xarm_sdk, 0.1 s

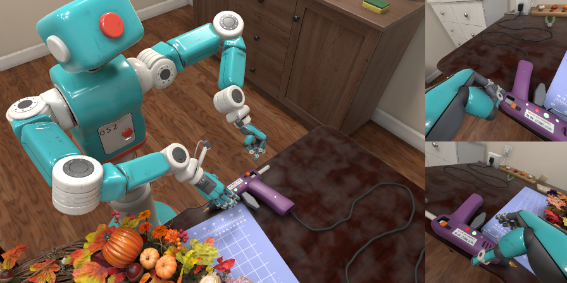R 357 138 65, 0 59 -81, 100 0 0, 63, tips 10 -8 81, 14 69 82, 3 70 83, -8 70 80, -19 69 68. L 340 249 81, 48 -47 -74, -55 -82 17, 0, tips 14 -29 53, 12 -30 82, 4 -29 49, -7 -26 44, -15 -25 39. Camera 670 -154 728, -51 41 -75, 62 78 0
right.set_servo_cartesian([356.8, 137.8, 64.7, 180.0, -36.2, 90.2])
right.set_gripper_position(850)
right.move_thumb(9.8, -7.6, 81.3)
right.move_index(13.9, 69.4, 82.1)
right.move_middle(2.6, 69.8, 82.7)
right.move_ring(-8.3, 70.1, 80.3)
right.move_little(-18.6, 68.6, 67.6)
left.set_servo_cartesian([340.2, 249.2, 80.8, 166.8, -40.4, -25.0])
left.set_gripper_position(0)
left.move_thumb(14.3, -29.2, 53.0)
left.move_index(11.7, -30.1, 81.6)
left.move_middle(3.8, -28.6, 48.9)
left.move_ring(-7.0, -26.5, 44.1)
left.move_little(-14.8, -25.3, 39.3)

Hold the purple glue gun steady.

right.set_servo_cartesian([356.7, 138.0, 63.6, 180.0, -36.2, 90.2])
right.move_thumb(9.8, -4.1, 82.3)
right.move_index(13.9, 67.4, 82.6)
right.move_middle(2.6, 68.3, 82.7)
right.move_ring(-8.3, 68.1, 80.3)
right.move_little(-18.6, 67.1, 68.1)
left.set_servo_cartesian([339.9, 248.9, 80.5, 166.8, -40.4, -25.0])
left.move_thumb(14.3, -29.7, 53.1)
left.move_index(11.5, -31.3, 81.7)
left.move_middle(3.8, -28.6, 48.8)
left.move_ring(-7.0, -26.5, 44.0)
